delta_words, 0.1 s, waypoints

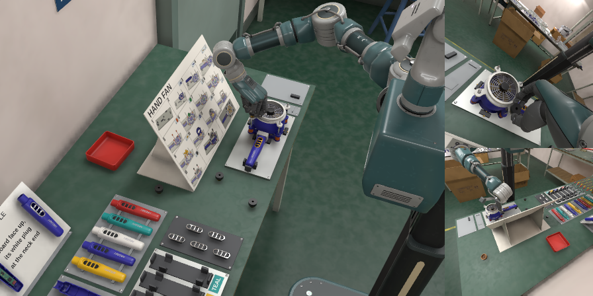R 154 1106 1243, 1 100 0, 92 0 -40, 18, tips 14 31 124, 24 64 125, 6 63 125, -10 40 63, -21 39 56. Base. Camera 1963, 4 72 69, 100 -5 0

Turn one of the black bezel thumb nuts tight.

R right 0 cw 7 close 14t502511497i499493498m500495498r500500498l501501498 B500500500
